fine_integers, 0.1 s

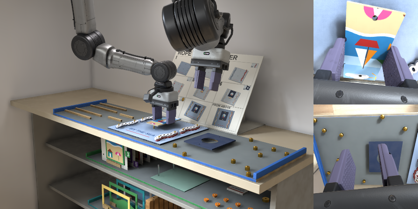R 106 -283 217, -26 -5 -97, -17 99 0, 36. L 228 10 43, 1 0 -100, -2 100 0, 57. Base. Camera -747 -977 415, 67 71 -22, 72 -69 0
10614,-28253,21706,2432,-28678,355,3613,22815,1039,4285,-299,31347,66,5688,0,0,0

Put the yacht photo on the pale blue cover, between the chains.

10627,-28240,21695,2432,-28678,355,3613,22816,1039,3885,-296,31349,70,4690,1,-9,2
